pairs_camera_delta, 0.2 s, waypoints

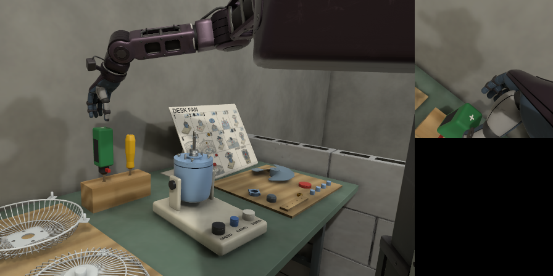R -294 -62 769, -5 98 20, -74 -17 65, 62, tips 13 2 105, 18 77 105, 3 77 105, -10 77 102, -23 78 91. Base. Camera 363, 4 -98 -20

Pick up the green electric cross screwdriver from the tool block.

position x=+0 y=+14 z=+2 rotation rx=+0.0 ry=-0.7 rz=-0.2 grip=+1 thumb thumb_x=+0 thumb_y=+0 thumb_z=+0 index index_x=+0 index_y=+0 index_z=+0 middle middle_x=+0 middle_y=+0 middle_z=+0 ring ring_x=+0 ring_y=+0 ring_z=+0 little little_x=+0 little_y=+0 little_z=+0 | base forward=+0 left=+0 turn_left=+0.0
